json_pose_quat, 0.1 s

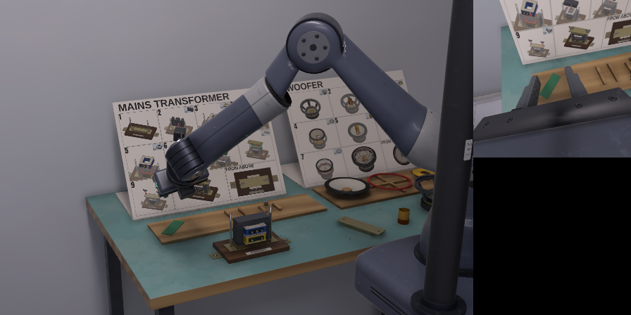R 542 394 120, 79 -16 -60, -5 -98 20, 45. Base. Camera -784 857 689, 86 -40 -33, -42 -91 0
{"arm": {"position": [0.542, 0.394, 0.120], "rotation": [0.102, 0.893, 0.022, 0.437], "gripper": 0.045}, "base": [0.000, 0.000, 0.000]}

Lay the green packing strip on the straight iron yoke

{"arm": {"position": [0.552, 0.405, 0.101], "rotation": [0.136, 0.875, -0.116, 0.451]}, "base": [0.000, 0.000, -0.001]}
